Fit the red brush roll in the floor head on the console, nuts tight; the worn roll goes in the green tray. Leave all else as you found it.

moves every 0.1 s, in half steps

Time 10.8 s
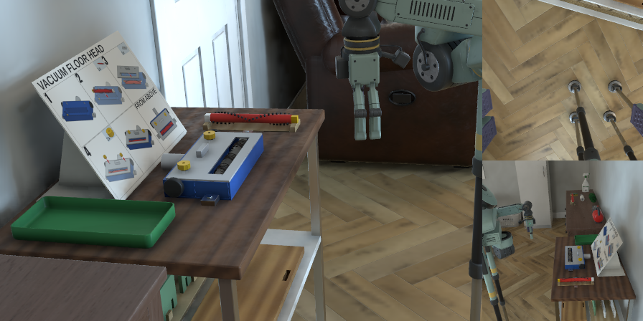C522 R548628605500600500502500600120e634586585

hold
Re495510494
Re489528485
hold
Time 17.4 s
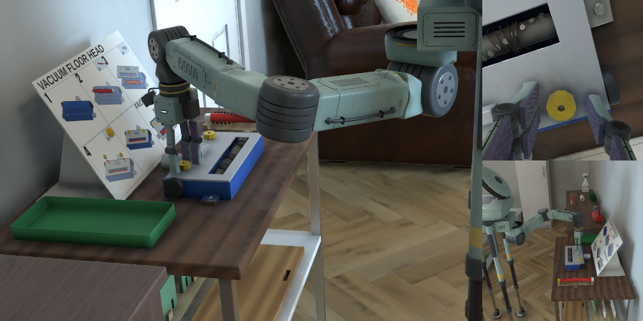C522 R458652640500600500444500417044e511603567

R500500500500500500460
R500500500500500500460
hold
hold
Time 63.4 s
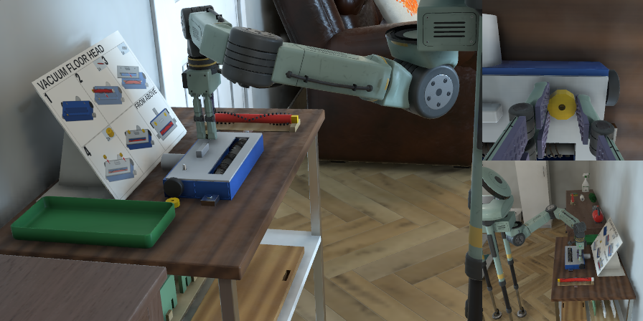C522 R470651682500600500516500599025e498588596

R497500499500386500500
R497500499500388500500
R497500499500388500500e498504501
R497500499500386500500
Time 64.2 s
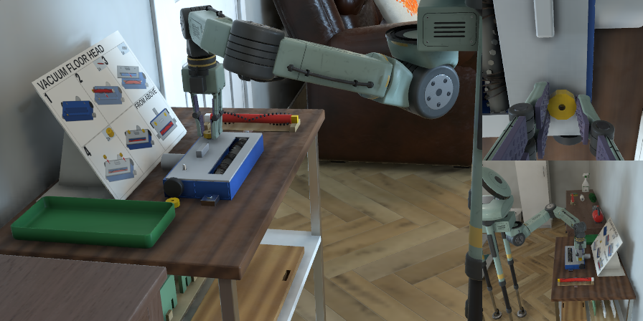C522 R470651682500600500404500529025e499585597

hold
hold
hold
R500500500500508500500
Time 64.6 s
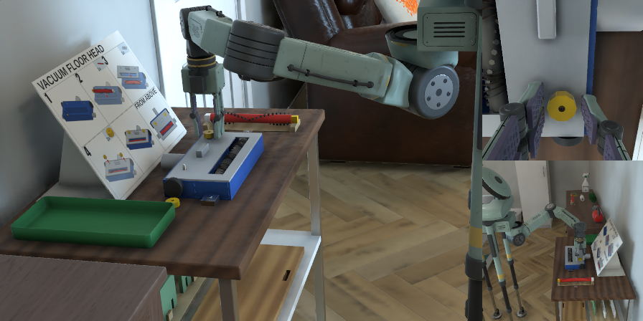C522 R470651682500600500404500528036e499585597

R500500500500544500500
R501500502500584500500e493520498
R501500502500604500500
R500500500500606500500
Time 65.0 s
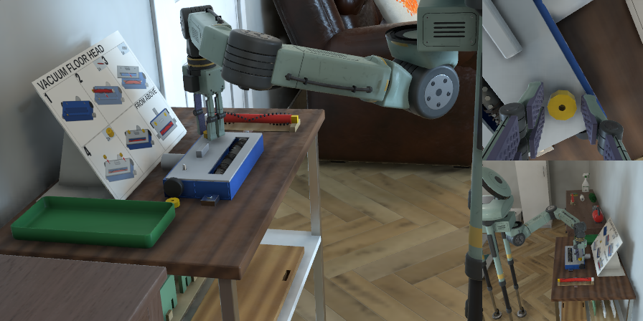C522 R470651682500600500438500579036e498589596

R500500500500606500500e491528499
R500500500498606501500
R500500500498606501500e494522500
R502502499500606500500e496520499
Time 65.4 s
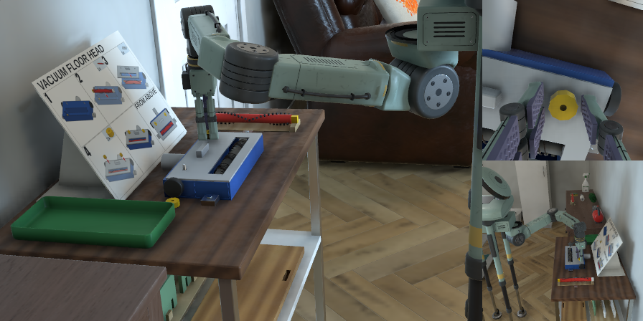C522 R470651682500600500503500600036e496595596

R500502500500606500500
R500500500500608500500e494520502
R500500500500606500500
R500500500500606500500e496516501
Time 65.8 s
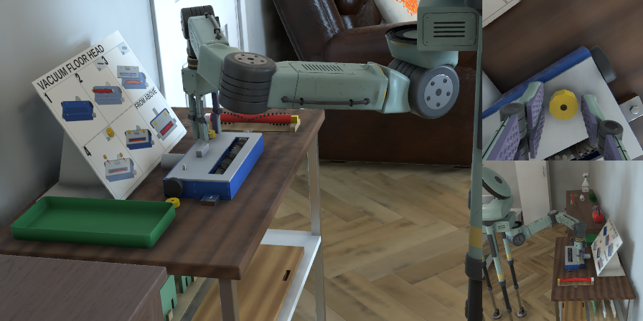C522 R470651682500600500580500560036e495599596

R502502499498608501500
R500500500498608501500e496516501
R500500500500608500500
R500500500500606500500e497518499
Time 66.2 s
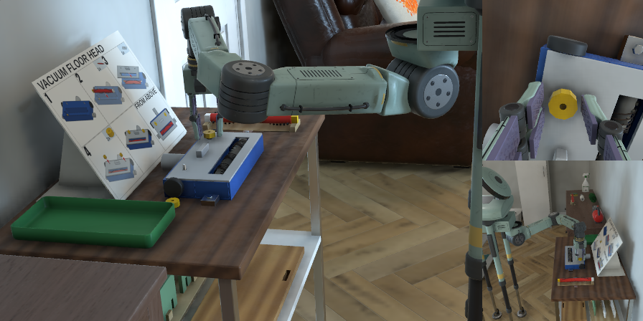C522 R470651682500600500599500483036e494604596

R500502500500606500500
R499500498498606501500e498512501
R499500498498606501500
R500500500500608500500e498508505
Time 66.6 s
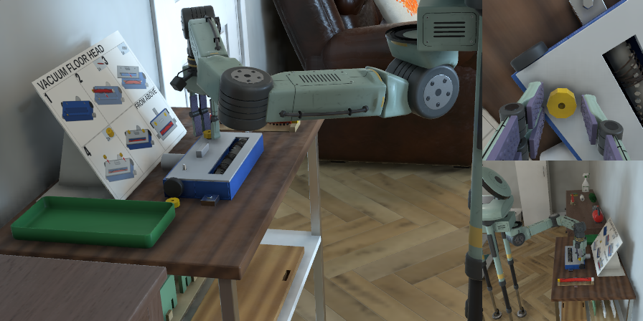C522 R470651682500600500558500419036e494607596

R500502500499608498500e503484497
R499500498500600500500e504476499
R500498500500562500500
R500500500
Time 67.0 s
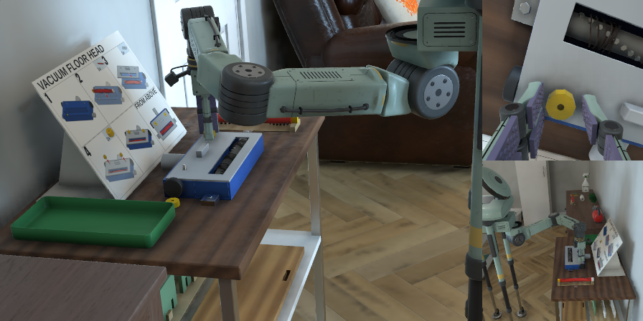C522 R470651682500600500504500400036e494605596

R500500500500504500500
R500500500500500500464
hold
hold
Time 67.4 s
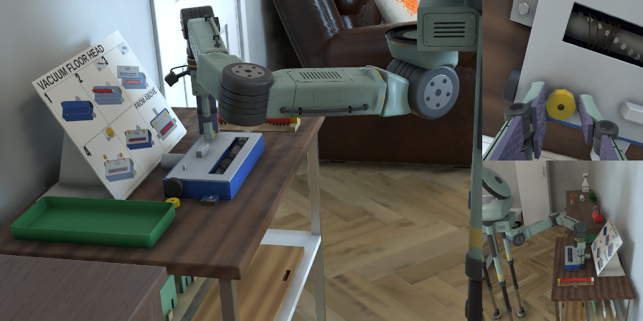C522 R470651682500600500503500400027e494605596

hold
hold
hold
R499500498
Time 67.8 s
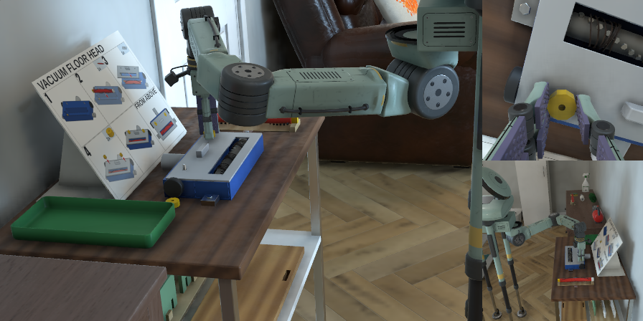C522 R470651682500600500503500400026e494605596

hold
hold
hold
R499500498500456500500e503488497
R499500498500412500500
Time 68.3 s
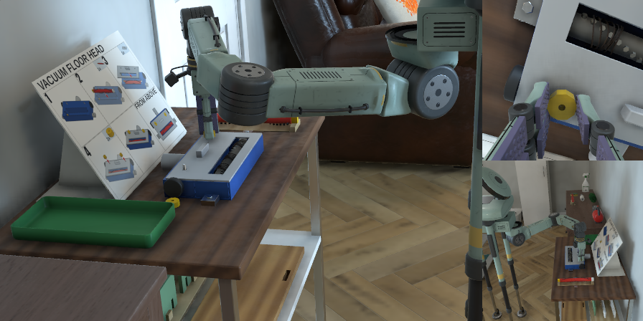C522 R470651682500600500515500401025e494604596

R499500498500394500500
R499500498500390500500e504480499
R499500498500390500500
R499500498501392502500e506476498
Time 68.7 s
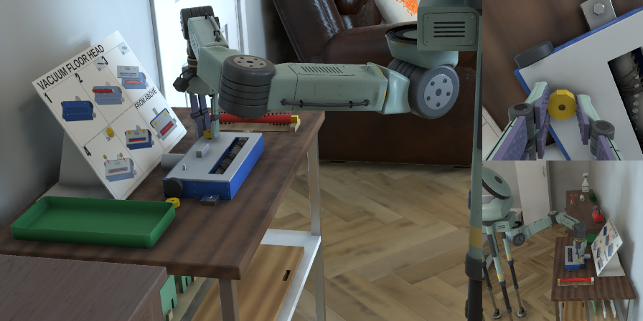C522 R470651682500600500581500441025e495601596

R499500498498390501500
R499500498500392500500e504480501
R499500498500390500500
R499500498498394501500e505476502
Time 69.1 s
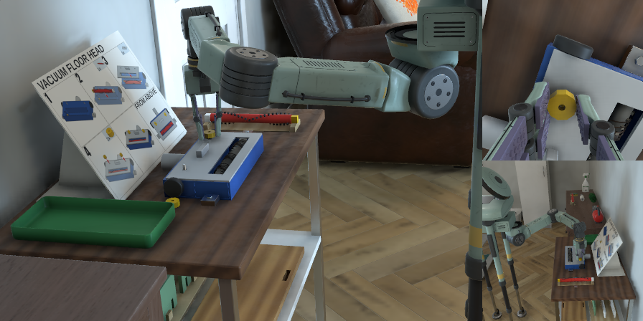C522 R470651682500600500598500517025e496597595

R499500498498392501500e507470502
R499500498500390500500
R499500498500392500500e508472504
R499500498498390501500
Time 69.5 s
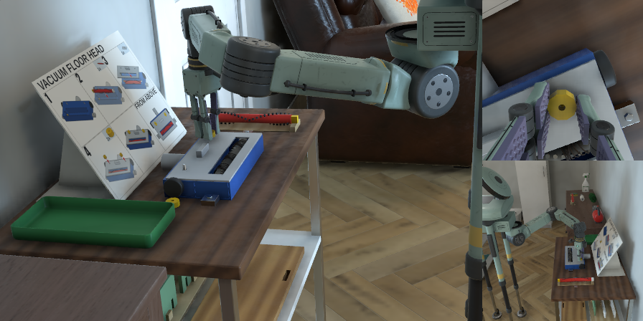C522 R470651682500600500557500582025e497591596

R499500498500390500500
R499500498500392500500e500498500
R499500498498390501500
R499500498500390500500
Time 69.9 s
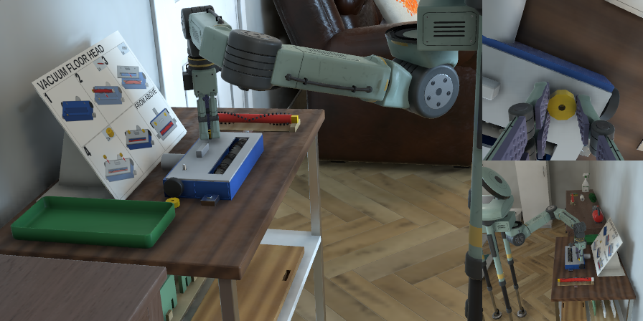C522 R470651682500600500480500598025e498589596

R499500498500390500500e498506501
R499500498500392500500
R499498498500392500500
R499498498500398500500e508474506
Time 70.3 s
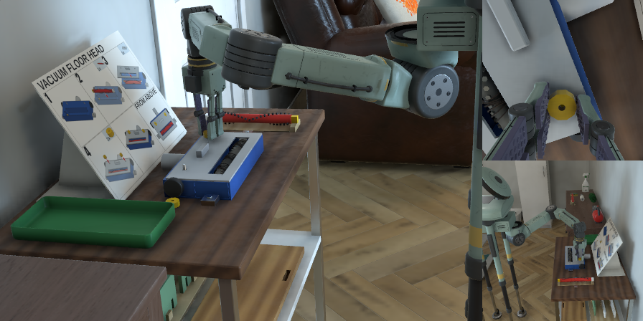C522 R470651682500600500416499554025e498588596

R499496498500436500500
R500494500
hold
R500498500
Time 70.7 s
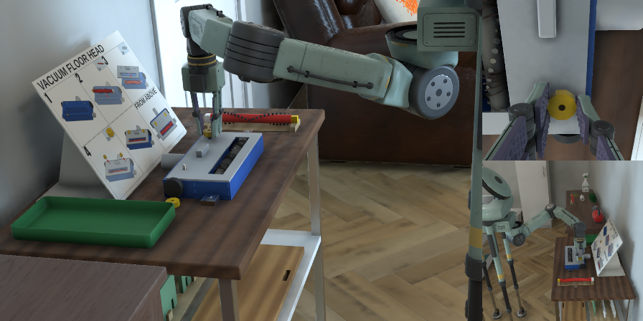C522 R470650682500600500404500528025e499585597

hold
hold
R500484500500504500500
R502468506500512500500e496506506
R505464526500536500500e483522523
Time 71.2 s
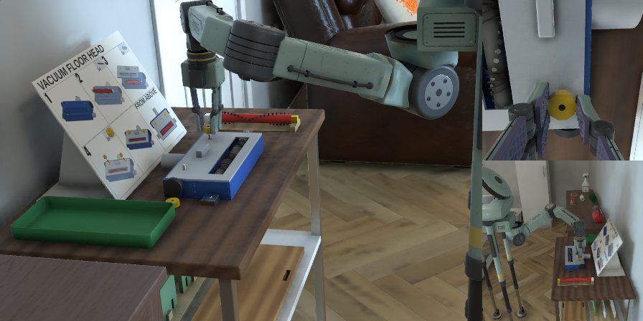C522 R470647683499600500405499532025e499585597

R508472552499558498500
R512486576498568501500
R517496591498572501500
R517508591500576500500e479516586
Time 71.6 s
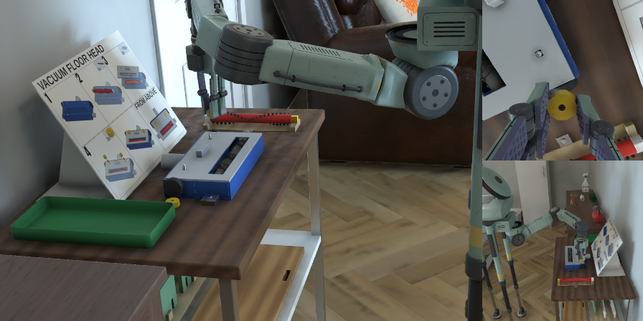C522 R473643697500600499431501572025e493590610

R515522584502578499500e484522574
R510550554503578501500e486538543
R504576524501574502500e486550515
R500578506502562499500e489548500
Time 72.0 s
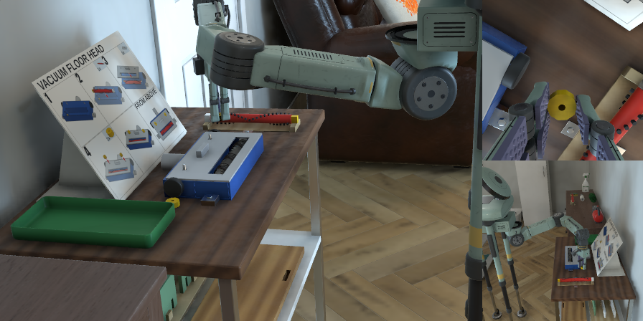C522 R475653710500600499482501598025e490598621

R500560500502544499500
R499542498500524500500
R500522500500508500500
R500510500
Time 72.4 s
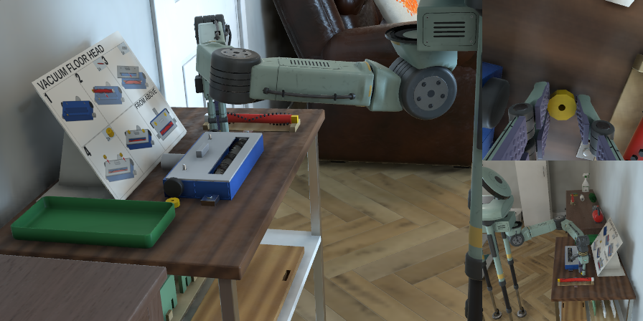C522 R475663710500600500503500600025e489603621

R500504500500500500515
hold
hold
hold
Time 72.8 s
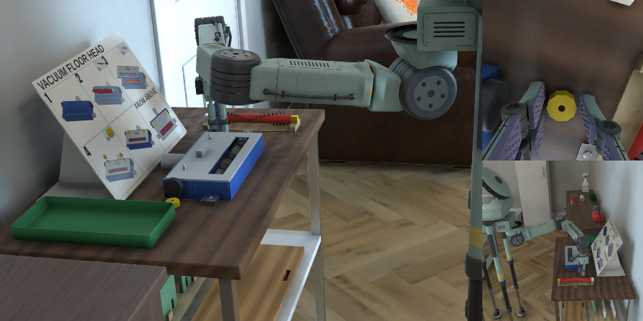C522 R475663710500600500503500600038e489604621

hold
hold
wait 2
R500474500
R499446498
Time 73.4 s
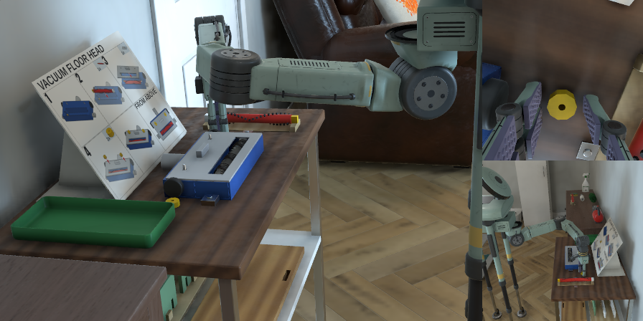C522 R475661710500600500503500600040e489603621

R501420496501504502500e508456499
R500412487500512500496
R494428460500540500500
R489456434500570500500
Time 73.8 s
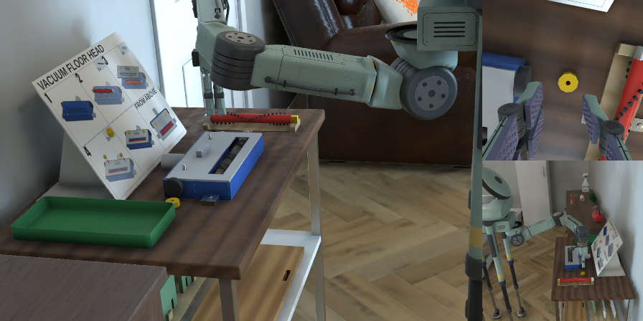C522 R474644706499600500516500599036e491595618

R486482418499586498500e509508429
R486496418497588499500e511514428
R487502415498590501500e513516430
R488502417500588500500e523496426
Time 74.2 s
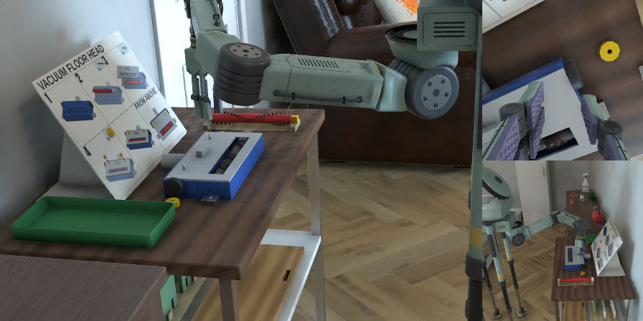C522 R472642689499600500572500569036e493598602

R486500414497590499500e527492427
R485498416497588499500e523510434
R487500420499586498500e530500434
R487502422500584500500e533494437
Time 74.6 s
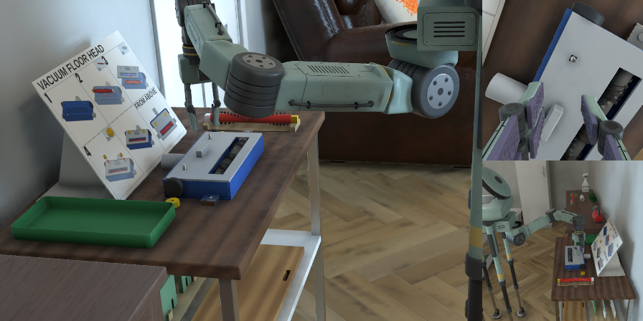C522 R468642671500600500599500511036e499598587

R490500436498570501500e526500453
R494500458498546501500e515508471
R496500478500526500500
hold
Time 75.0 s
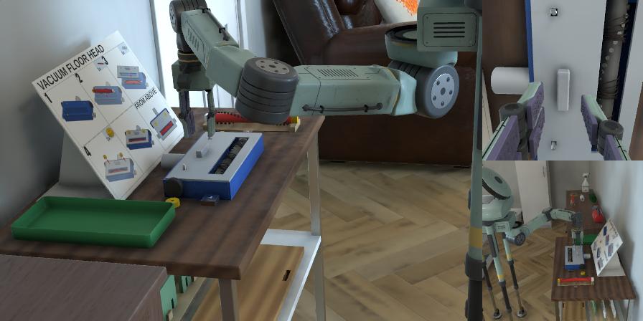C522 R467642660499600501596501473036e503599579

R500500500
hold
R500504500
R500524500
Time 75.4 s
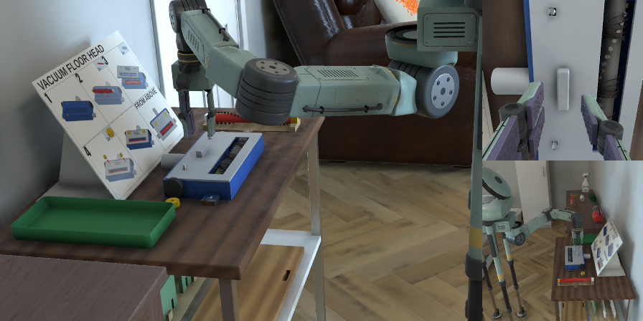C522 R467642660499600500596501473036e503599579

R500546500
R498548501
R498538501
R500520500
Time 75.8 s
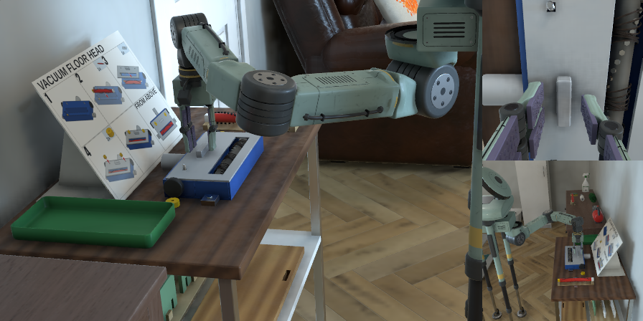C522 R467651660500600500596500473036e503604578

Re500498500
hold
R502500499500500500464
hold
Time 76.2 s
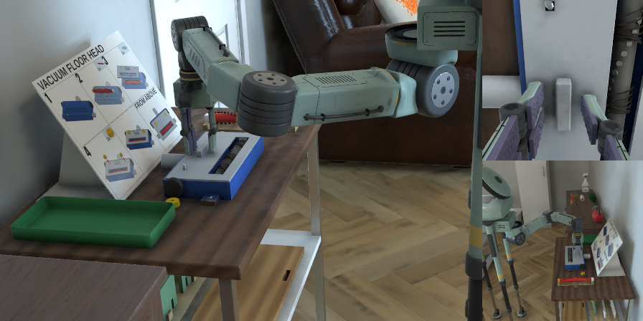C522 R467652660500600500596500473036e503604578

R500500500
hold
hold
hold
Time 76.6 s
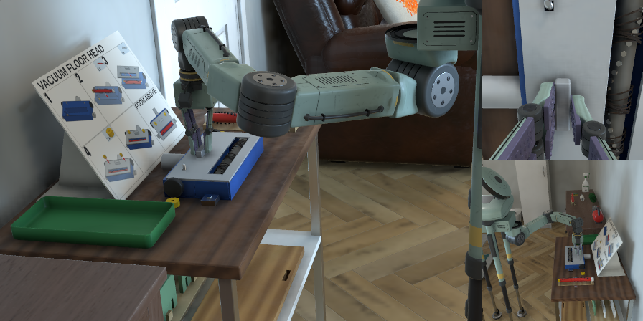C522 R467652660500600500596500473014e503604578

hold
hold
hold
hold
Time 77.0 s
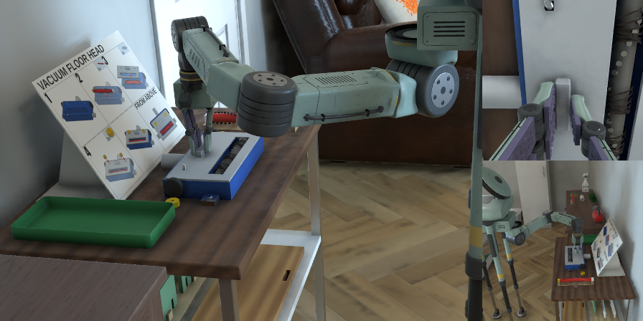C522 R467652660500600500596500473013e503604578

R500484500
R499466498
R501448491e506470500
R504442475e521446488
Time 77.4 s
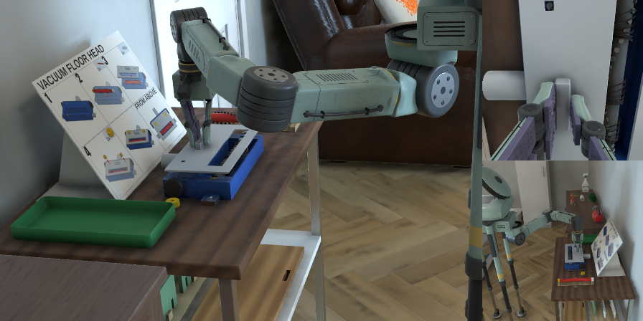C522 R467646660500600500596501473013e504601578

R507458440e543450459
R510478407e558476435
R513494392e564502424
R514498389e566512428
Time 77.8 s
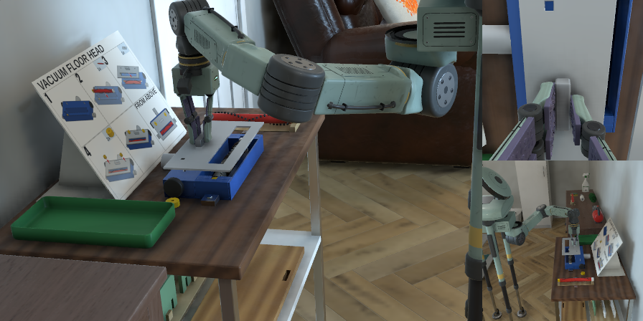C522 R469640642499600501596501473013e515595565

R515500391e567510436
R513500392e577484443
R513500392e578482451
R514500389e577498454
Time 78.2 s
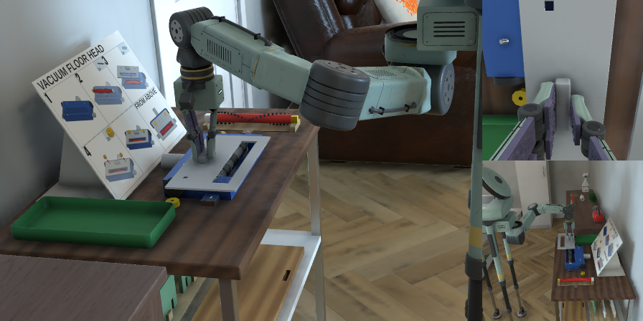C522 R472640619499600500596501473013e532594552

R512500390e570514458
R513500392e566516464
R513502392e570498471
R513510398e569482480
